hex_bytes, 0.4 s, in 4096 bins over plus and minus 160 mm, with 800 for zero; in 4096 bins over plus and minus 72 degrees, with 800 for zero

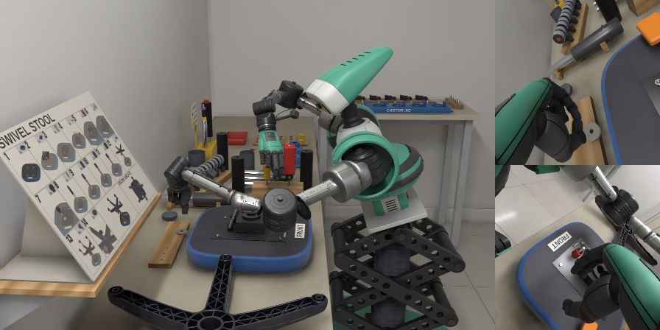R 82 580 1635, 1 100 2, 16 2 -99, 41, tips 15 19 125, 24 74 125, 6 75 126, -10 40 66, -22 39 60. L -214 687 1558, -2 100 6, 10 6 -99, 0, tips 17 -40 106, 19 -51 108, 7 -43 72, -10 -40 63, -21 -39 57. Base. Camera 777, -1 32 95, 100 2 0

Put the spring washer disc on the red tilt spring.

8008008008008008009468008008008008008008008008008008008008008008008008008008008008007207DCA2B8F18105AB9037D965EA84801801807800800800800800800
